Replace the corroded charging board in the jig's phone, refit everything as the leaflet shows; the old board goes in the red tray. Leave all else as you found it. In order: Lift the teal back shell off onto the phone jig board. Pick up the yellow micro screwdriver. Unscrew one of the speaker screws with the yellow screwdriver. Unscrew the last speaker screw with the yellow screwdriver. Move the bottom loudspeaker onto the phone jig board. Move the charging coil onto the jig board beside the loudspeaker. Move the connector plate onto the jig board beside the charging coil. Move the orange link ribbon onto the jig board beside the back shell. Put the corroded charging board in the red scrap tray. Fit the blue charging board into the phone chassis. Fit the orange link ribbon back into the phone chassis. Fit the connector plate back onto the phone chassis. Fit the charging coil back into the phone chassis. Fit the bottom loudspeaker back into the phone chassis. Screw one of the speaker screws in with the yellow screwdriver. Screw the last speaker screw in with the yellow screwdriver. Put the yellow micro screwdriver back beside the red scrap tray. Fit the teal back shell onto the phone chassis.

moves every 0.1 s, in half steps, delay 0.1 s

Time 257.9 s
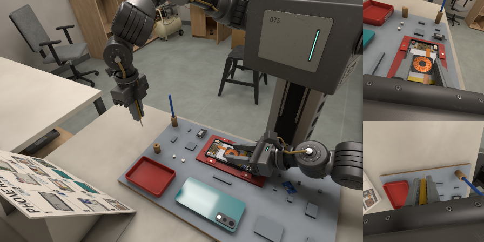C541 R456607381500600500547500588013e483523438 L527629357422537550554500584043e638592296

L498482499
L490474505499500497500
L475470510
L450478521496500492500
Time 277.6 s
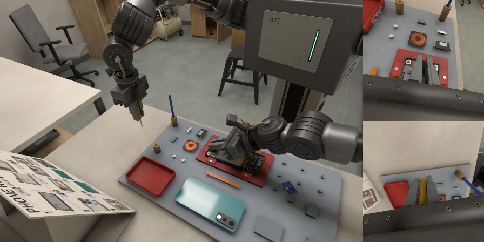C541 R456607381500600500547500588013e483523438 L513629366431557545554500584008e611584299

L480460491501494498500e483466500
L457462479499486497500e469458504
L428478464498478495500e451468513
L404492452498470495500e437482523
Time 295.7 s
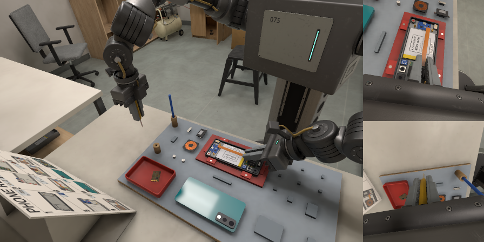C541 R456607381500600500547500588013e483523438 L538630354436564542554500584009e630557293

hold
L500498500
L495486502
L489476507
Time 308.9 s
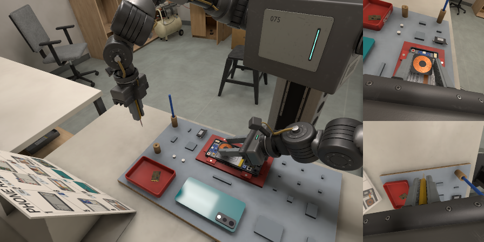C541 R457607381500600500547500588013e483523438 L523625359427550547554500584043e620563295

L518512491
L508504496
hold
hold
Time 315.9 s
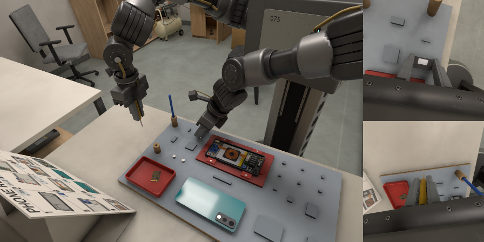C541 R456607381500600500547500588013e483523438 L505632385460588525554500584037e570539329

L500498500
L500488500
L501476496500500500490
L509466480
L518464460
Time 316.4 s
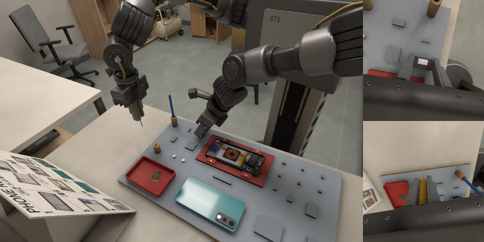C541 R456607381500600500547500588013e483523438 L505629385460588525554500584037e570537329

L530474438
L536488428e554488453
L533504431e549498456
L525512445e538506464
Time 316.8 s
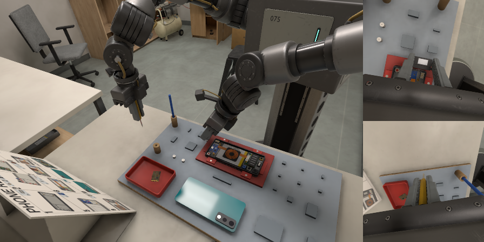C541 R457607381500600500547500588013e483523438 L511625373460588525554500584037e579534322

L518518460e526514473
L514518471e517512483
L508512484
hold
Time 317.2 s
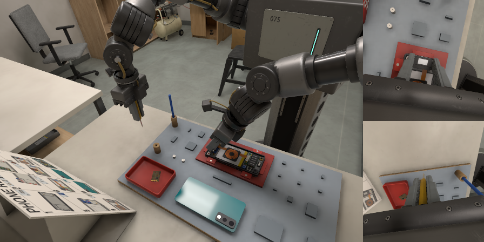C541 R456607381500600500547500588013e483523438 L514628366460588525554500584037e585535316

hold
hold
hold
L500504500
L499506502500502500500
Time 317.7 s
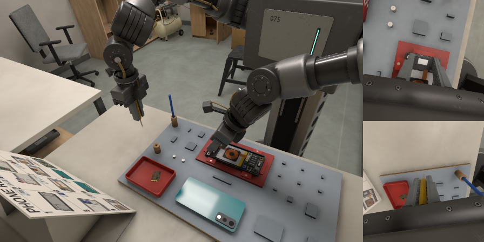C541 R456607381500600500547500588013e483523438 L514629365460588525554500584037e585536316

L499508502
hold
L500504500
L500500500502500501510
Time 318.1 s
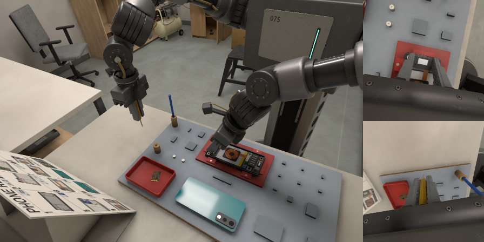C541 R456607381500600500547500588013e483523438 L514630366461588526555500584037e585537316

L500500500500500500508
hold
L500500500500500500500
L500498500
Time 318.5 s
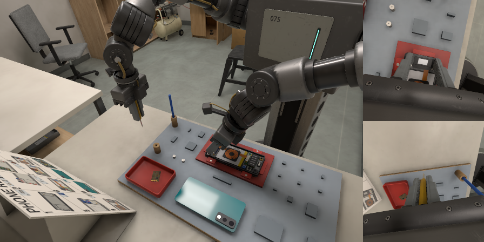C541 R456607381500600500547500588013e483523438 L514630366461588526555500584045e585537316

L502488501
L503480499
L502482501
hold
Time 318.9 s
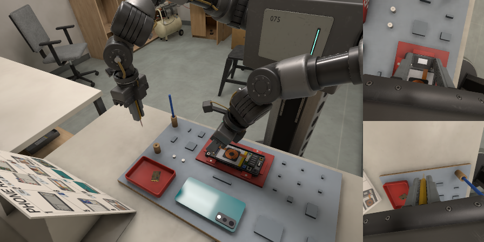C541 R456607381500600500547500588013e483523438 L514628365461588526555500584045e585536315

hold
hold
L500500500501500498475
hold
hold
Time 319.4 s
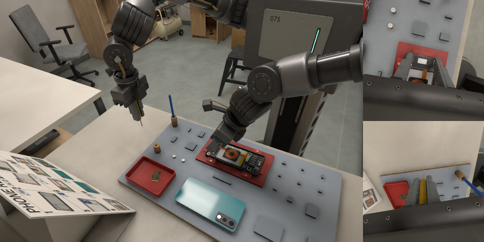C541 R456607381500600500547500588013e483523438 L514627366461588526555499584045e586535316

hold
hold
hold
L500502500
L499510502
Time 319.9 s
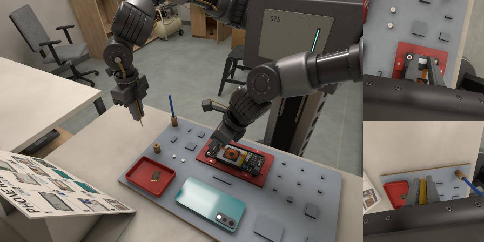C541 R456607381500600500547500588013e483523438 L514627366461588526555499584020e586535316

L497516501
L500516500
L500512500
L502512501
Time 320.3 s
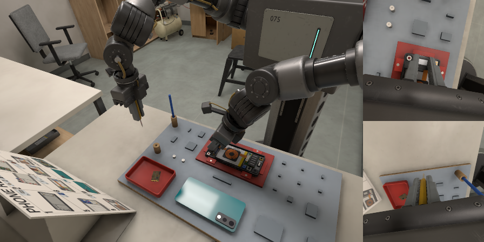C541 R456607381500600500547500588013e483523438 L514629366461588526555499584020e585537316

hold
L502512501
hold
hold
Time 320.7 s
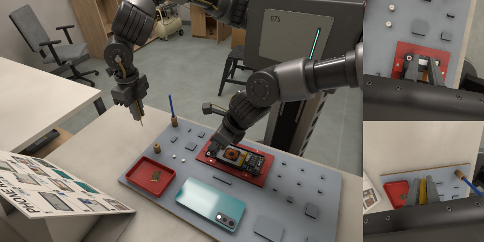C541 R457607382500600500547500588013e483523438 L514630366461588526555500584020e585537315

L502490501
L504470495501502498500
L517458476
R504498499 L535462453502500501540e555470475
R527498497500490500500 L553470427500500500540
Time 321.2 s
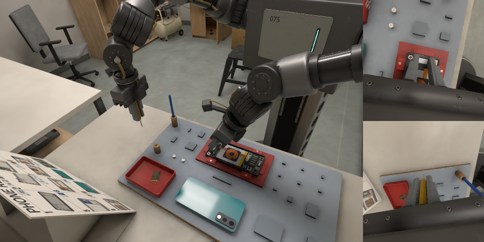C541 R456607382500600500547500588013e483523438 L515626364462588527555499583020e587534315

R553498489500480500500 L561478415500500500540
R580498483500468500500 L566482408500500500540
R601500478500460500500 L568484409500500500540
R612504477500454500500 L568484409500500500540
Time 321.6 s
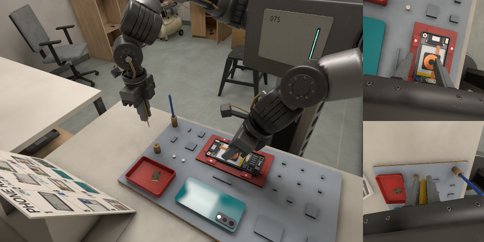C541 R465607380500600500537500593013e484521439 L525621349461588527555499584051e603531307

R614508476500454500500 L564484412501500498528e594512467
R612510477501454498500 L557486422
R612516477501454498500 L546490435
R612520477501454498500 L534492450
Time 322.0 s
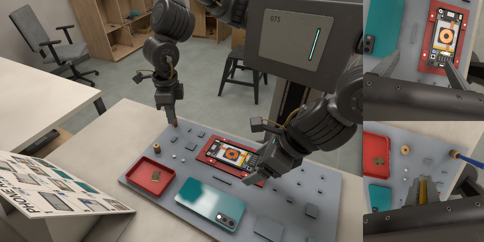C541 R486608375500600500507500600013e489518435 L538618332461588527555499584094e622533300

R609522479500454500500 L525494464
R605524479498456499500 L515496482
R593524482498460499500 L506498494
R577522485501468498500
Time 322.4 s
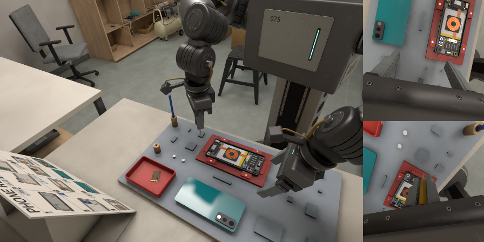C541 R507613371499600500477500597013e495517427 L543617325461588527555498583094e629533299

R556518490501476498500
R536520494501484498500 L498500499
R518520498
R504516499
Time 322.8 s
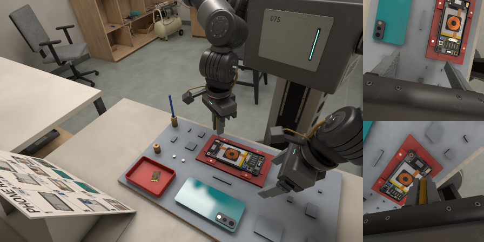C541 R519617368500600500460500592013e500519422 L543616325462588527555499584094e629533299

hold
hold
hold
hold
hold
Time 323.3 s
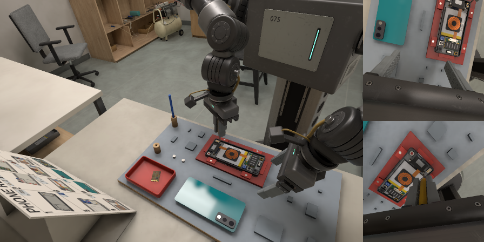C541 R520619368500600500459500591013e500520421 L543617325462588527555499584094e629533299

R500502500
R502506501
R502510501497502501500
R501510503497510501500
R499504502499550502500
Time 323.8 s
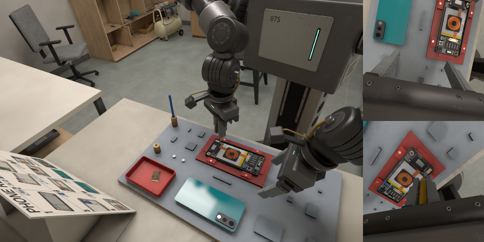C541 R520620368500600500459500591013e500521420 L543617325462588527555499584094e629533299

R499504502500596500500
R499504502501626498500
R499504502501632498500
R499504502501636498500
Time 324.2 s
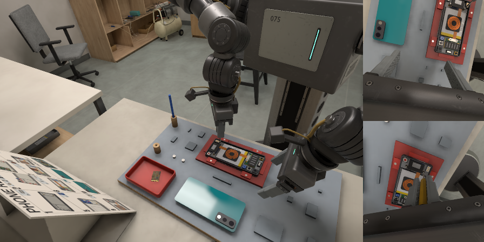C541 R520620368499600499509501600013e498524421 L543617325462588527555499584094e629533299

R501504503500636500500e484526499
R501504503500636500500
R501504503500634500500
R501504503501634498500e494514500
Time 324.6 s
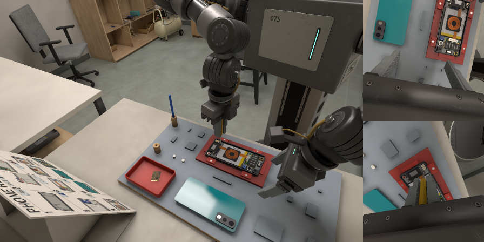C541 R520620368499600499583501555013e494529421 L543616325462588527555499584094e629533299

R501504503501636498500e498506499
R504504501501636498500e503500499
R504504501500636500500e501504496
R504504501503636499500e501506496
